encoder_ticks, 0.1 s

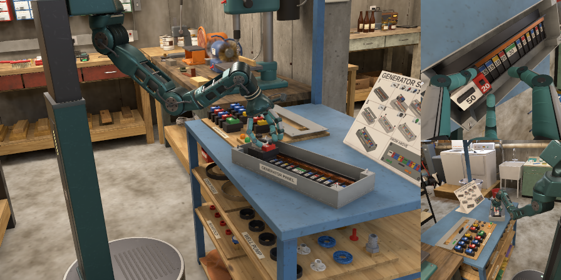R joints 53 44 77 27 -98 89, 457 -469 98, 7 -47 -88, -78 -57 25, 66, tips 0 -39 153, 39 22 153, -35 20 153. Torso joints 602. Base. Camera -310 -1545 576, 42 84 -34, 88 -47 -6
2646,2544,2929,2352,932,3059,66,0,-39,153,39,22,153,-35,20,153,602,0,0,2048

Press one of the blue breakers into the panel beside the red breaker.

2605,2524,3046,2338,862,3140,64,0,-40,153,36,21,153,-35,20,153,602,0,0,2048
